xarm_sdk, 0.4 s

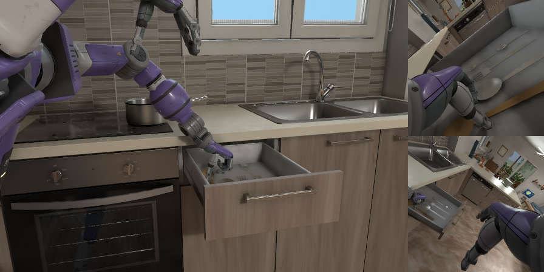R 353 43 460, 0 0 -100, 100 0 0, 96, tips 15 -12 123, 21 106 124, 4 106 125, -13 107 122. L 586 415 18, 0 0 -100, -100 0 0, 29, tips 19 7 124, 19 -31 95, 6 -43 74, -10 -40 66. Camera 268 -642 456, 23 94 -25, 97 -24 -2
right.set_servo_cartesian([352.8, 42.5, 459.8, 180.0, 0.0, 90.0])
right.set_gripper_position(850)
right.move_thumb(14.9, -12.0, 123.1)
right.move_index(21.1, 105.6, 124.2)
right.move_middle(3.9, 106.3, 125.3)
right.move_ring(-12.6, 106.7, 121.6)
left.set_servo_cartesian([586.2, 415.1, 18.3, -179.8, 0.1, -90.1])
left.set_gripper_position(259)
left.move_thumb(19.2, 7.1, 124.1)
left.move_index(18.9, -31.1, 95.5)
left.move_middle(6.0, -43.3, 73.9)
left.move_ring(-10.1, -40.4, 65.9)

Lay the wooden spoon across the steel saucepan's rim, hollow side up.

right.set_servo_cartesian([352.7, 42.6, 459.9, 179.9, 0.0, 90.0])
left.set_servo_cartesian([568.2, 421.2, 19.4, -180.2, 1.9, -89.1])
left.set_gripper_position(274)
left.move_thumb(15.1, -10.0, 114.2)
left.move_index(16.9, -67.1, 107.5)
